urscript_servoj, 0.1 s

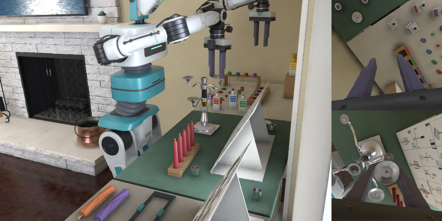R joints 106 -3 -88 78 -75 95 22, 405 88 1075, -1 0 -100, 87 -50 0, 53. L joints 123 51 -112 54 -76 106 -111, 519 481 1159, 0 0 -100, -92 39 0, 46. Torso joints 398. Base. Camera 857 -1291 1426, -44 83 -34, 89 45 -5
servoj([1.8429, -0.0526, -1.5350, 1.3670, -1.3024, 1.6494, 0.3834]) # right
rq_move(149) # right
servoj([2.1486, 0.8824, -1.9486, 0.9428, -1.3269, 1.8436, -1.9448]) # left
rq_move(163) # left
set_torso([0.398])
set_base([0.000, 0.000, 0.0000])

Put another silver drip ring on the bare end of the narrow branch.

servoj([1.8394, -0.0659, -1.5387, 1.3450, -1.3080, 1.6462, 0.3737]) # right
rq_move(160) # right
set_base([0.000, 0.000, 0.0001])
